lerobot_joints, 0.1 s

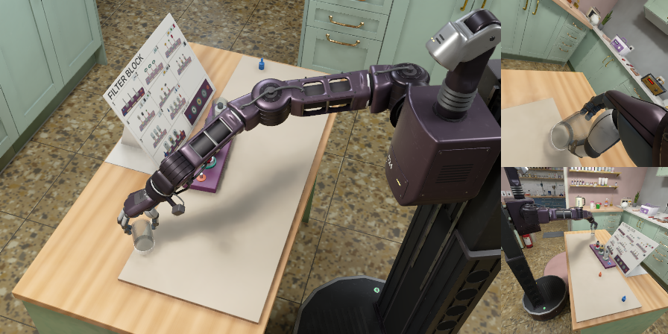R joints 85 8 -108 44 -107 45 -133, 682 -48 102, 0 0 -100, 100 6 0, 43, tips 13 12 104, 20 68 105, 5 67 105, -9 34 52, -18 33 46. Torso joints 685. Base. Camera 562 749 1168, -11 -67 -74, -99 13 4
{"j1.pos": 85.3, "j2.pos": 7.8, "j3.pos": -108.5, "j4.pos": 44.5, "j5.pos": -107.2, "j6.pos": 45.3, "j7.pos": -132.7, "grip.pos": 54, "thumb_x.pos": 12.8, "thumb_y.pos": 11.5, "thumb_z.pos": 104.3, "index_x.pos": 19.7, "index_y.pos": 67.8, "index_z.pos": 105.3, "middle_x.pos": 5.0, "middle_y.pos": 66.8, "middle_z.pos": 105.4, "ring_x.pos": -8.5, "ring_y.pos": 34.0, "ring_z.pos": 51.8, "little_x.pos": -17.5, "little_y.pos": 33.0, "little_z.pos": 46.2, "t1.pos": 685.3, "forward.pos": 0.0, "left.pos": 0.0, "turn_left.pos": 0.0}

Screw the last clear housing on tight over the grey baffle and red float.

{"j1.pos": 89.8, "j2.pos": 17.6, "j3.pos": -109.7, "j4.pos": 60.5, "j5.pos": -109.9, "j6.pos": 46.5, "j7.pos": -128.2, "grip.pos": 35, "thumb_x.pos": 13.3, "thumb_y.pos": 24.2, "thumb_z.pos": 102.4, "index_x.pos": 19.0, "index_y.pos": 61.7, "index_z.pos": 104.7, "middle_x.pos": 5.1, "middle_y.pos": 60.6, "middle_z.pos": 103.8, "ring_x.pos": -8.5, "ring_y.pos": 34.0, "ring_z.pos": 50.2, "little_x.pos": -17.3, "little_y.pos": 33.0, "little_z.pos": 44.5, "t1.pos": 685.3, "forward.pos": 0.1, "left.pos": 0.0, "turn_left.pos": 0.0}
